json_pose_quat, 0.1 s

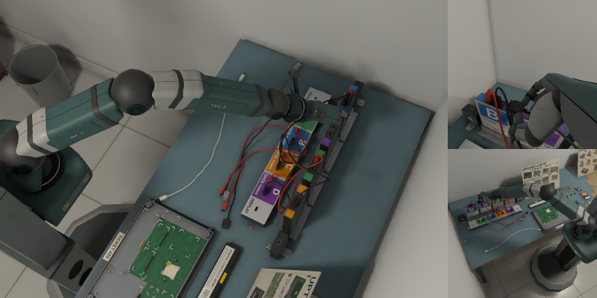R 605 -584 183, 60 2 -80, 4 -100 1, 9, tips 18 30 107, 18 63 108, 7 45 66. Base. Camera -136 -764 1431, 35 28 -89, 49 -87 -7
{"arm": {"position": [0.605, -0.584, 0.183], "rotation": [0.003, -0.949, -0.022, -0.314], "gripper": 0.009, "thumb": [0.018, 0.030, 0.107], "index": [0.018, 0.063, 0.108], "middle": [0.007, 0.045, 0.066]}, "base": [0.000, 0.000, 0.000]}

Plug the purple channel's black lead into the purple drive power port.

{"arm": {"position": [0.616, -0.536, 0.172], "rotation": [0.011, -0.951, -0.053, -0.305], "gripper": 0.000, "thumb": [0.018, 0.033, 0.106], "index": [0.019, 0.058, 0.106]}}
